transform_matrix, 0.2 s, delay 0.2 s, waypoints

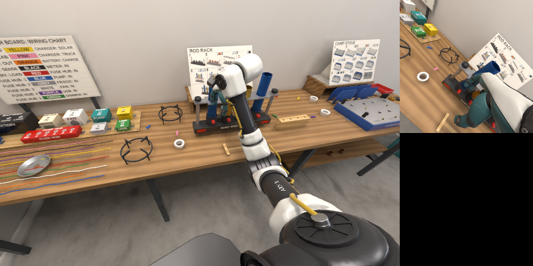R 518 -372 280, -1 -1 -100, 100 -9 -1, 72, tips 15 3 124, 24 90 125, 6 91 125, -10 40 66, -22 39 60. Base. Head -28 42. Camera 84 -44 649, 63 -35 -70, -47 -88 2
matrix: 0.086 0.996 -0.006 0.518 0.996 -0.086 -0.013 -0.372 -0.013 -0.005 -1.000 0.280; gripper: 0.072; thumb: 0.015 0.003 0.124; index: 0.024 0.090 0.125; middle: 0.006 0.091 0.125; ring: -0.010 0.040 0.066; little: -0.022 0.039 0.060
base: 0.000 0.000 0.000
head: -0.487 0.733

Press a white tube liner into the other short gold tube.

matrix: -0.136 0.991 -0.002 0.538 0.991 0.136 -0.006 -0.291 -0.005 -0.003 -1.000 0.210; gripper: 0.073; thumb: 0.015 0.004 0.124; little: -0.021 0.039 0.060
base: 0.000 0.000 -0.002
